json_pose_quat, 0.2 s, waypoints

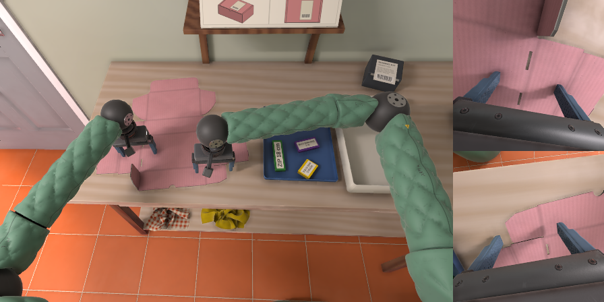R 675 80 38, 2 6 -100, 25 97 6, 100. L 840 307 15, 0 0 -100, 25 97 0, 100. Base. Camera 245 154 856, 50 -14 -86, -33 -94 -3
{"right": {"position": [0.675, 0.080, 0.038], "rotation": [0.005, 0.127, 0.992, 0.029], "gripper": 0.100}, "left": {"position": [0.840, 0.307, 0.015], "rotation": [0.002, 0.125, 0.992, -0.001], "gripper": 0.100}, "base": [0.000, 0.000, 0.000]}

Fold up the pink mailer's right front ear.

{"right": {"position": [0.675, 0.081, 0.038], "rotation": [0.005, 0.126, 0.992, 0.029]}, "left": {"position": [0.840, 0.307, 0.003], "rotation": [0.000, 0.125, 0.992, -0.001]}}
